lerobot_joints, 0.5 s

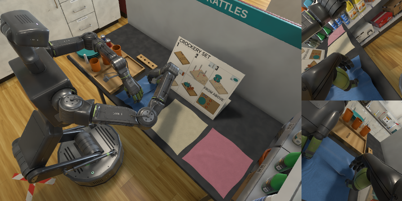R joints 70 43 -63 76 106 -82 -64, 521 -197 848, -1 2 -100, -4 100 2, 38, tips 15 21 124, 21 74 126, 4 74 125, -13 75 122, -28 77 109. L joints 78 0 -85 94 75 -58 7, 352 -201 848, 0 -1 -100, -6 100 -1, 39, tips 15 -20 124, 21 -73 125, 4 -75 125, -12 -75 121, -28 -77 110. Torso joints 322. Base. Camera 21 -759 1753, 37 44 -82, 76 -65 0
{"right_j1.pos": 70.0, "right_j2.pos": 42.7, "right_j3.pos": -62.9, "right_j4.pos": 75.6, "right_j5.pos": 106.4, "right_j6.pos": -81.8, "right_j7.pos": -63.9, "right_grip.pos": 40, "right_thumb_x.pos": 14.9, "right_thumb_y.pos": 20.9, "right_thumb_z.pos": 124.4, "right_index_x.pos": 21.2, "right_index_y.pos": 73.5, "right_index_z.pos": 125.8, "right_middle_x.pos": 3.6, "right_middle_y.pos": 74.2, "right_middle_z.pos": 125.0, "right_ring_x.pos": -12.6, "right_ring_y.pos": 74.7, "right_ring_z.pos": 121.7, "right_little_x.pos": -28.0, "right_little_y.pos": 76.8, "right_little_z.pos": 109.3, "left_j1.pos": 78.3, "left_j2.pos": 0.3, "left_j3.pos": -84.8, "left_j4.pos": 93.7, "left_j5.pos": 74.6, "left_j6.pos": -58.1, "left_j7.pos": 6.6, "left_grip.pos": 40, "left_thumb_x.pos": 15.3, "left_thumb_y.pos": -20.3, "left_thumb_z.pos": 124.0, "left_index_x.pos": 20.8, "left_index_y.pos": -73.4, "left_index_z.pos": 125.4, "left_middle_x.pos": 3.7, "left_middle_y.pos": -74.8, "left_middle_z.pos": 125.2, "left_ring_x.pos": -12.0, "left_ring_y.pos": -74.7, "left_ring_z.pos": 121.5, "left_little_x.pos": -27.5, "left_little_y.pos": -76.9, "left_little_z.pos": 109.5, "t1.pos": 322.2, "forward.pos": 0.0, "left.pos": 0.0, "turn_left.pos": 0.0}

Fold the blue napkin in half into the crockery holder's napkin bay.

{"right_j1.pos": 68.9, "right_j2.pos": 43.2, "right_j3.pos": -65.4, "right_j4.pos": 75.5, "right_j5.pos": 107.0, "right_j6.pos": -79.6, "right_j7.pos": -65.9, "right_grip.pos": 41, "right_thumb_x.pos": 15.0, "right_thumb_y.pos": 19.4, "right_thumb_z.pos": 124.4, "right_index_x.pos": 21.2, "right_index_y.pos": 74.1, "right_index_z.pos": 125.9, "right_middle_x.pos": 3.6, "right_middle_y.pos": 74.0, "right_middle_z.pos": 124.9, "right_ring_x.pos": -12.6, "right_ring_y.pos": 74.9, "right_ring_z.pos": 121.7, "right_little_x.pos": -28.0, "right_little_y.pos": 76.7, "right_little_z.pos": 109.3, "left_j1.pos": 76.4, "left_j2.pos": 0.3, "left_j3.pos": -86.6, "left_j4.pos": 91.9, "left_j5.pos": 73.8, "left_j6.pos": -56.3, "left_j7.pos": 4.9, "left_grip.pos": 41, "left_thumb_x.pos": 15.3, "left_thumb_y.pos": -18.9, "left_thumb_z.pos": 124.0, "left_index_x.pos": 20.9, "left_index_y.pos": -73.2, "left_index_z.pos": 125.4, "left_middle_x.pos": 4.2, "left_middle_y.pos": -73.5, "left_middle_z.pos": 125.2, "left_ring_x.pos": -12.1, "left_ring_y.pos": -74.5, "left_ring_z.pos": 121.4, "left_little_x.pos": -27.5, "left_little_y.pos": -76.7, "left_little_z.pos": 109.5, "t1.pos": 322.0, "forward.pos": 0.1, "left.pos": 0.0, "turn_left.pos": 0.0}
